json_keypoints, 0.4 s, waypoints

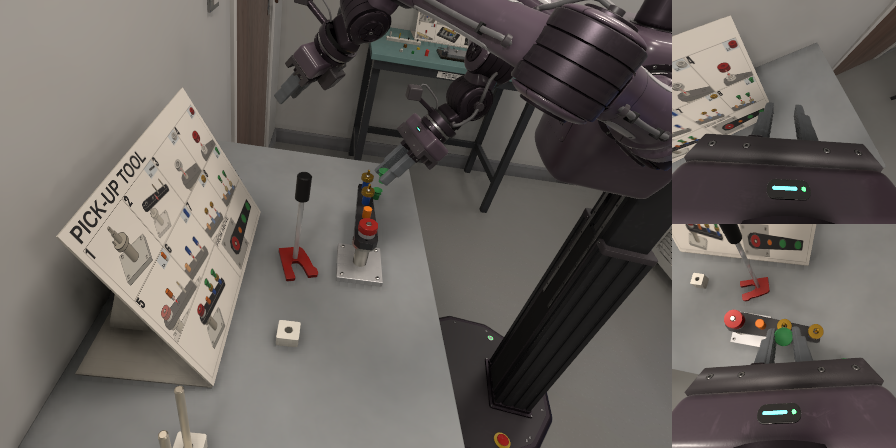R 443 136 158, 56 25 -79, 40 -92 0, 22. L 649 142 282, 57 -21 -79, -35 -94 0, 30. Base. Camera 458 871 584, 7 -78 -62, -97 -20 14
{"right": {"points": [376.1, 106.0, 253.4, 434.6, 154.9, 158.4, 451.7, 116.2, 158.4]}, "left": {"points": [580.7, 167.2, 377.4, 640.7, 119.0, 282.1, 657.9, 165.5, 282.3]}, "base": [0.0, 0.0, 0.000]}

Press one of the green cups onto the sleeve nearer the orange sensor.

{"right": {"points": [383.1, 108.8, 254.1, 446.0, 147.3, 158.9, 453.9, 128.9, 158.8]}, "left": {"points": [580.4, 167.3, 377.0, 640.6, 118.4, 282.1, 658.2, 164.8, 282.4]}}
